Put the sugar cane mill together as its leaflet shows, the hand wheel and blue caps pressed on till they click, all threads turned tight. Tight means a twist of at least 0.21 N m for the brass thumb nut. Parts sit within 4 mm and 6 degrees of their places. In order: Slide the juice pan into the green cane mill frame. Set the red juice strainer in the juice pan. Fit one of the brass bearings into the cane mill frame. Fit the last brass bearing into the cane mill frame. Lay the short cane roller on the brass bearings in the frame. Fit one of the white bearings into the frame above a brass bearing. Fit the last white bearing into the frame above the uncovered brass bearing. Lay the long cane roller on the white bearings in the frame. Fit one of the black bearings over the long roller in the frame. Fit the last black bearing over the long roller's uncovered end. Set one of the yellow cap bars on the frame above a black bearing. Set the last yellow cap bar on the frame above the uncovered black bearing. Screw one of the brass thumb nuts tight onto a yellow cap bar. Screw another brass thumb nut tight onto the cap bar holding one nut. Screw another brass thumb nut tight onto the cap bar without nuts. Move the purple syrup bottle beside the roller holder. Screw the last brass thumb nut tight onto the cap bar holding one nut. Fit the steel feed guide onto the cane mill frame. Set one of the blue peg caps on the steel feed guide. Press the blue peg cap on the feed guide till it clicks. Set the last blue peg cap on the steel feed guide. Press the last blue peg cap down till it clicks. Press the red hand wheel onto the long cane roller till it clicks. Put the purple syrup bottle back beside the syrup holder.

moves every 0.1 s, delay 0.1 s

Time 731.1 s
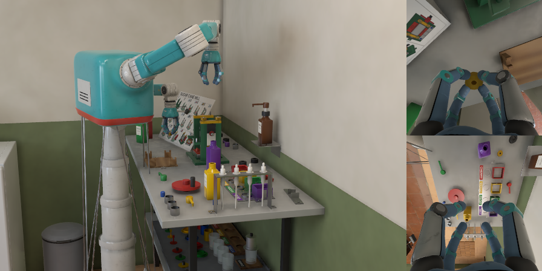C512 R512557791500600500585500447040t500473624i527500623m500527623r473500623e494514721 L465630905500600500574500433023t500517623i518500622m500481623r482500622e413583956

L522469493500450501500e525484492
L522469493500451500500e526476494
L521469492500451500500e525471495
L522469492500451500500e524472493
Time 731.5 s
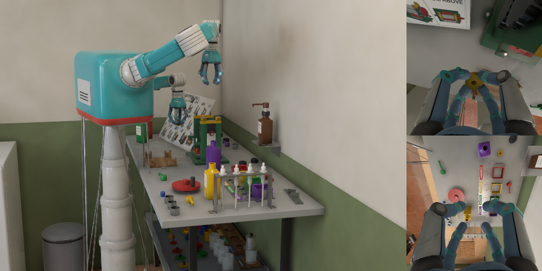C512 R512557791500600500585500447040t500473624i527500623m500527623r473500623e494514721 L475617901500600500600500500023t500517623i518500622m500481623r482500622e424573953

L522469493500451501500e523472492
L522469493500451501500e522471491
L522469493500451500500e520472490
L521469492500451500500e518472489
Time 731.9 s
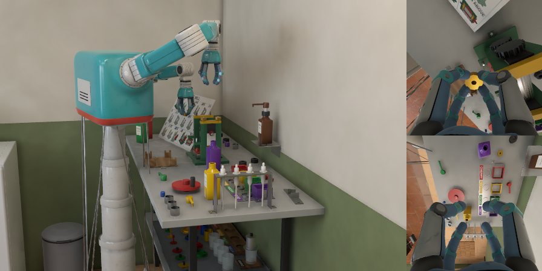C512 R512557791500600500585500447040t500473624i527500623m500527623r473500623e494514721 L484604898500600500575500566023t500517623i518500622m500481623r482500622e433561949

L521469492500450500500e517471488
L521473493500451500500e515477487
L519479494500452500500e513488486
L513493496500456500500
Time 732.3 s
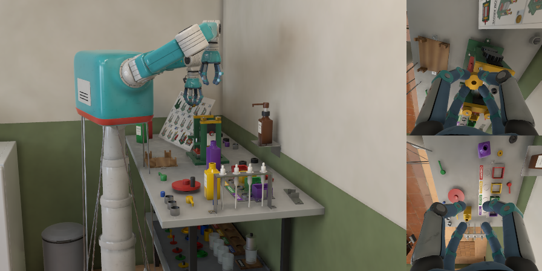C512 R512557791500600500585500447040t500473624i527500623m500527623r473500623e494514721 L494593895500600500511500599023t500517623i518500622m500481623r482500622e440551943

L507507497500463500500
L503513499500475500500
L500511499500487500500
L499506500
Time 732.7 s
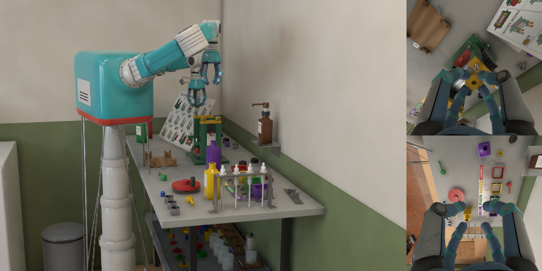C512 R512557791500600500585500447040t500473624i527500623m500527623r473500623e494514721 L496597895500600500472500596023t500517623i518500622m500481623r482500622e441554941

L499501500500499499500
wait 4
L499498499
hold
hold
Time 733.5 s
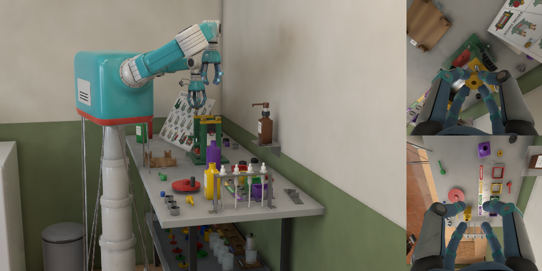C512 R512557791500600500585500447040t500473624i527500623m500527623r473500623e494514721 L496598895500600500471500596023t500517623i518500622m500481623r482500622e441555941

L499500501
L499501503501500501500
L499503504
L499504502501500500500
L499506501
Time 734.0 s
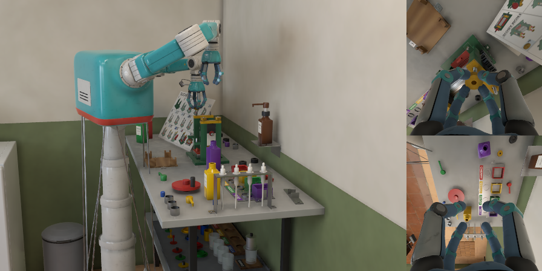C512 R512557791500600500585500447040t500473624i527500623m500527623r473500623e494514721 L496600896500600501472499596023t500517623i518500622m500481623r482500622e441555942

L499506500
L499506500
L499505500
hold
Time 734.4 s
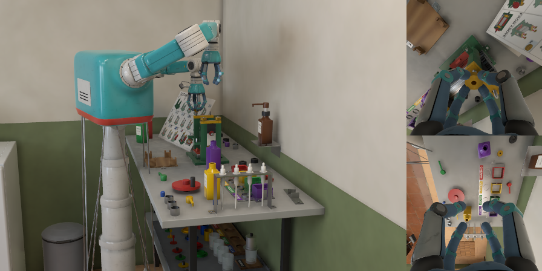C512 R512557791500600500585500447040t500473624i527500623m500527623r473500623e494514721 L495602896500600502472499596022t500517623i518500622m500481622r482500622e440556942

hold
hold
L499500500
L499498500i479499489m499522488r520499490
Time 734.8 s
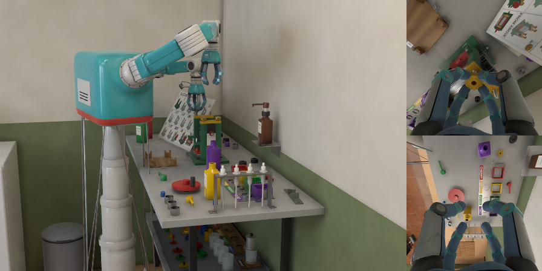C512 R512557791500600500585500447040t500473624i527500623m500527623r473500623e494514721 L495602896500600502472498596022t500517623i518500622m500481622r482500622e440556942

L499498501
L499499502
L499502501
L499503500
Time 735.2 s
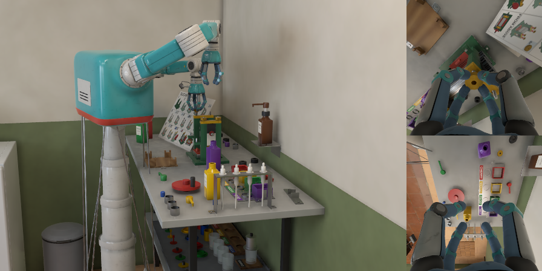C512 R512557791500600500585500447040t500473624i527500623m500527623r473500623e494514721 L495602897500600502471498596022t500517623i518500622m500481622r482500622e440557942

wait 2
L499499500i479499489m499522488r520499489
Li479499489m499522488r520499489
Li479499489m499522488r520499489
L500498499i479499489m499522488r520499489
L500501499500492500500i478499488m499523487r521499489
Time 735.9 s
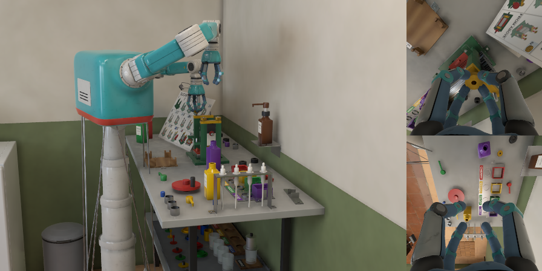C512 R512557791500600500585500447040t500473624i527500623m500527623r473500623e494514721 L495603897500600502471498596022t500517623i518500622m500481622r482500622e440557942

L499506499500479500500t500484491i478499487m499524486r522499488
L499507500500490500500i478499487m499524486r522499488
L499503500500522500500i478499487m499524486r522499488
L499500500500547500500i478499488m499524487r521499488
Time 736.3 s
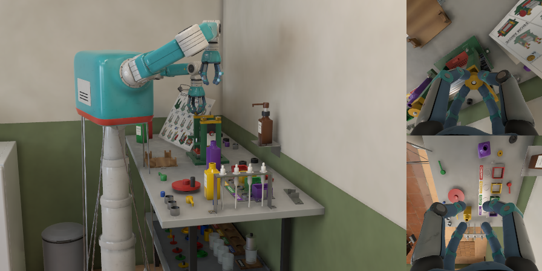C512 R512557791500600500585500447040t500473624i527500623m500527623r473500623e494514721 L495605897500600502470498595022t500517623i518500622m500481622r482500622e440558942

L499500500500556500500i478499488m499524487r522499488
L499500500500556501500i478499488m499524487r522499488
L499500500500557501500i478499488m499524486r522499488
L499500499500557501500i478499488m499524486r522499488
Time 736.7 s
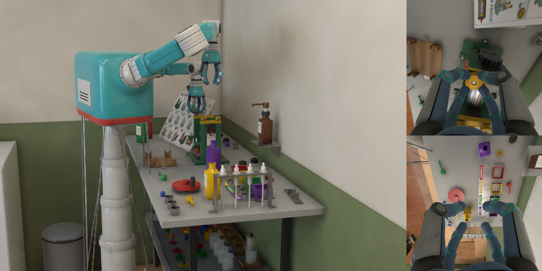C512 R512557791500600500585500447040t500473624i527500623m500527623r473500623e494514721 L496605897500600501549499587022t500517623i518500622m500481622r482500622e440555942

L498500500500557500500i478499488m499524486r522499488
L498500500500556500500i478499488m499524487r522499488
L498500500500556501500i479499488m499524487r522499488
L498501500500557501500i478499488m499523487r522499488
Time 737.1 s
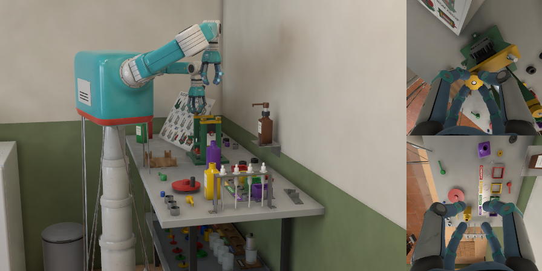C512 R512557791500600500585500447040t500473624i527500623m500527623r473500623e494514721 L496605897500600501598500522022t500517623i518500622m500481622r482500622e440553943

L497501500500557501500i478499488m499524487r522499488
L497500500500556500500i478498488m499524487r522499488
L497501501500556500500i478498488m499523487r522498488
L497501501501556501500i478499488m499523487r522499488
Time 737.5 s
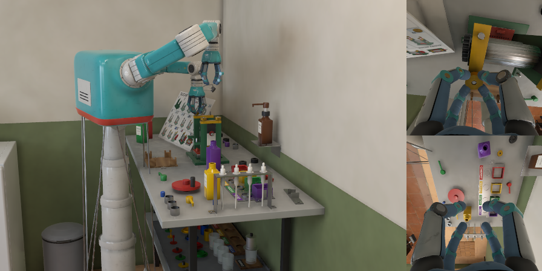C512 R512557791500600500585500447040t500473624i527500623m500527623r473500623e494514721 L496605896500600501581500442022t500517623i518500622m500481622r482500622e440552943

L497500501501556501500i478499488m499523487r522499488
L497501501500557501500i478499488m499523487r522499488
L497501502500556501500i478499488m499523487r521499488
L498501502501557501500i478499488m499523487r521499488
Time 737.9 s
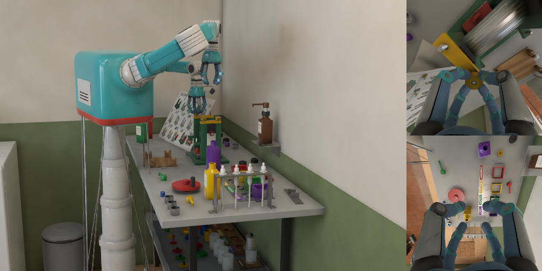C512 R512557791500600500585500447040t500473624i527500623m500527623r473500623e494514721 L496605896500600501512501401022t500517623i518500622m500481622r482500622e440550943

L498501502501557501500i478499488m499523487r521499488
L498501502500556501500i478499488m499523487r521499488
L498501502500557501500i478499488m499523487r521499488
L498501502500557501500i478499488m499523487r521499489
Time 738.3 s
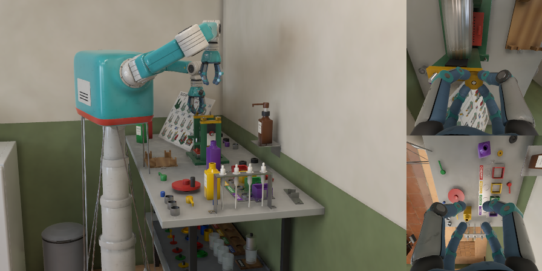C512 R512557791500600500585500447040t500473624i527500623m500527623r473500623e494514721 L496605896500600501426501432022t500517623i518500622m500481622r482500622e440549943

L499501502501557501500i478499488m499523487r521499489
L499501502501556500500i478499488m499523487r521499489
L499501502500556500500i478499488m499523487r521499488
L499501501500556501500i478499488m499523487r521499488
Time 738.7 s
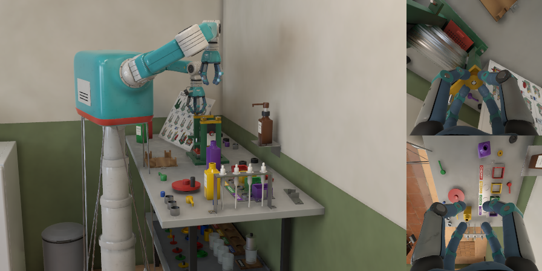C512 R512557791500600500585500447040t500473624i527500623m500527623r473500623e494514721 L495605896500600501400500499022t500517622i518500622m500481622r482500622e440548943

L499501501500556501500i478499488m499523487r521499488
L499501501500544501500i478499488m499523486r521499488
L499501501501521500500i478499488m499523486r521499488
L499500501501506500500i478499488m499524487r521499489
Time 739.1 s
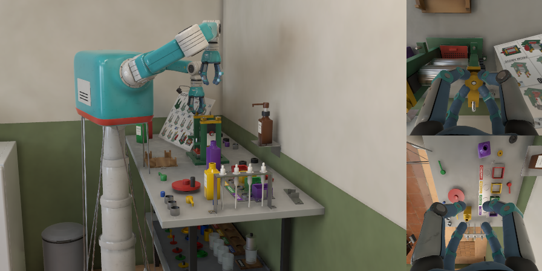C512 R512557791500600500585500447040t500473624i527500623m500527623r473500623e494514721 L495605897500600501417499555022t500517622i518500622m500481622r482500622e441547943

Li478499488m499524487r521499488
Li478499488m499523487r521499488
L499501500t500492496i488499495m499513494r511499495
L499501500500499500500t500501500i499500500m500501500r501500500
Lt500502500i501500500m500499500r499500500
L499501501500498500500t500503500i503500500m500498500r498500500
Lt500503500i503500500m500497500r497500500
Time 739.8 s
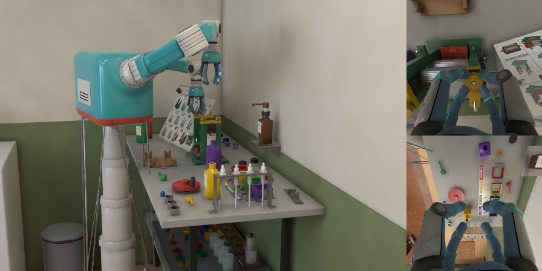C512 R512557791500600500585500447040t500473624i527500623m500527623r473500623e494514721 L495606897500600501417499556026t500519623i520500623m500479623r480500623e440548943

Lt500507500i507500500m500493500r493500500
L499498500500487500500i507500500m500493500
L499498499500465499500t500505500i505500500m500496500
L500498499501449499500
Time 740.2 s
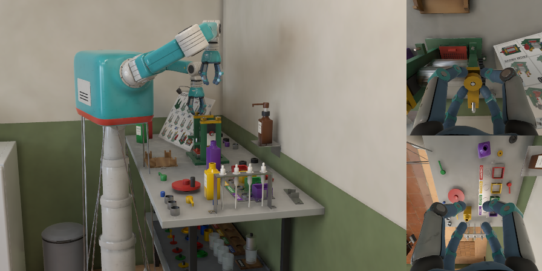C512 R512557791500600500585500447040t500473624i527500623m500527623r473500623e494514721 L495606897500600501409499542039t500525623i526500623m500473623r475500622e440548943

L500499500500445500500
L500499500500444500500t500501500e499507500
L499499499500443499500
L499498499500444499500
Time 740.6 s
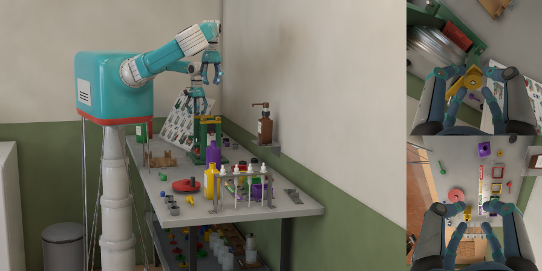C512 R512557791500600500585500447040t500473624i527500623m500527623r473500623e494514721 L496606897499600501407500463041t500527623i527500623m500472623r473500623e440550943

L499498499500443499500
L499498500500443500500
L499499500500443500500
L499499500500445499500
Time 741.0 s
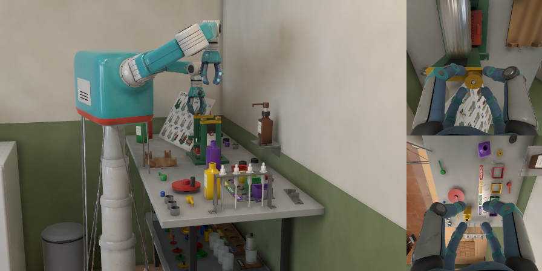C512 R512557791500600500585500447040t500473624i527500623m500527623r473500623e494514721 L495606897499600501466501406041t500527623i527500623m500472623r473500623e440550943

L499499499501444499500
L499498499500444500500
L500498499500444500500
L500499500500444499500
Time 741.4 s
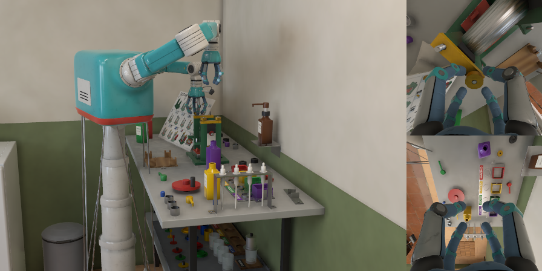C512 R512557791500600500585500447040t500473624i527500623m500527623r473500623e494514721 L495606897499600501546501411041t500527623i527500623m500472623r473500623e440551943

L499499500501444499500
L499498500500444499500
L499498499500444499500
L499499500500443500500
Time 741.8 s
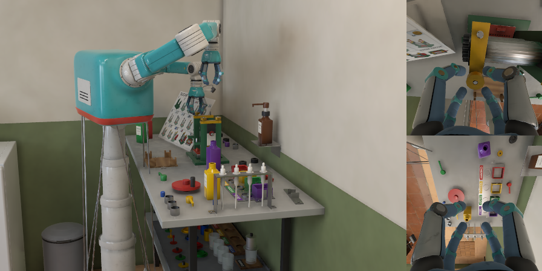C512 R512557791500600500585500447040t500473624i527500623m500527623r473500623e494514721 L495606897500600501597500474041t500527623i527500623m500472623r473500623e440553943

L499499500500443500500
L500499500500444499500
L500498499500444499500
L499498499500444500500
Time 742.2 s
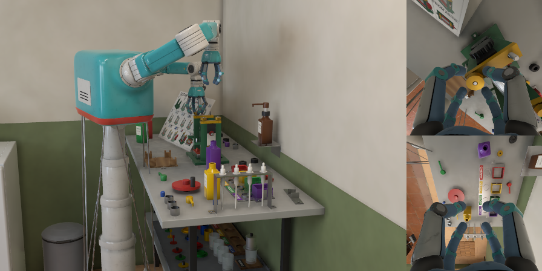C512 R512557791500600500585500447040t500473624i527500623m500527623r473500623e494514721 L496606897500600501584499555041t500527623i527500623m500472623r473500623e440554943

L499499499500444500500
L499499500500443499500
L499498500500443499500e499510499
L499498500500444500500
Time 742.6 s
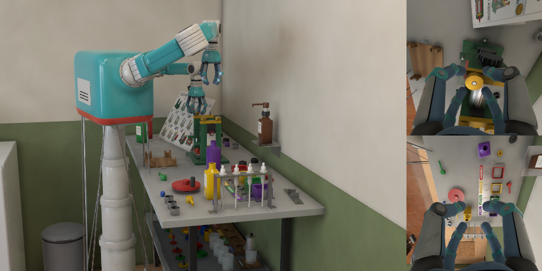C512 R512557791500600500585500447040t500473624i527500623m500527623r473500623e494514721 L495606897500600501515499599041t500527623i527500623m500472623r473500623e440557942

L500499499500444500500
L500499500500456500500
L499499500500478500500
hold
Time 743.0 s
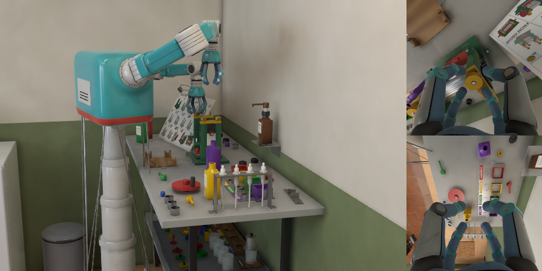C512 R512557791500600500585500447040t500473624i527500623m500527623r473500623e494514721 L495606897500600501448499585041t500527623i527500623m500472623r473500623e440559942

L499498499
hold
hold
Lt500497500i496500500m500503500r503500500
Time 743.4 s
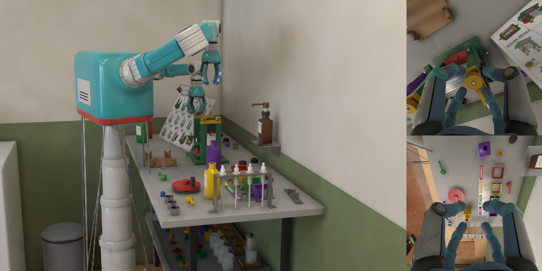C512 R512557791500600500585500447040t500473624i527500623m500527623r473500623e494514721 L495606897499600501447498585041t500527623i527500623m500472623r473500623e440559942

Lt500496500m500504500
L499499500500501500500i496500500r504500500
Lt500496500i495500500m500504500r504500500
L499499500500501500500t500496500m500504500
Lt500496500i496500500m500504500r504500500
